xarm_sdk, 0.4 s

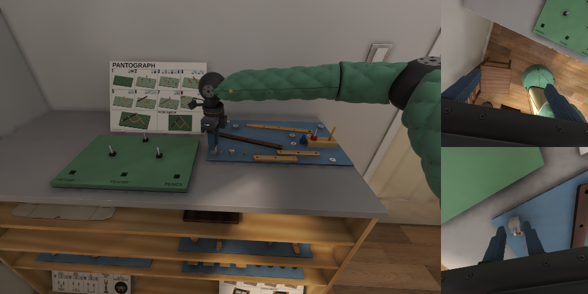R 771 -53 51, 0 0 -100, 91 -41 0, 31. L 548 542 485, 0 0 -100, 0 -100 0, 110. Base. Head -6 34. Camera 149 -6 466, 82 -9 -57, -11 -99 0
right.set_servo_cartesian([771.0, -52.8, 50.8, -179.8, -0.1, 65.6])
right.set_gripper_position(239)
left.set_servo_cartesian([548.4, 542.5, 485.0, 180.0, 0.1, 0.0])
left.set_gripper_position(850)
base.move(0.0, 0.0, 0.0)
head.move(-6.4, 34.1)

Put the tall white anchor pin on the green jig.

right.set_servo_cartesian([771.1, -53.0, 33.8, -179.8, -0.2, 65.7])
left.set_servo_cartesian([548.0, 542.6, 485.1, 179.9, 0.1, 0.0])
base.move(0.0, 0.1, 0.0)
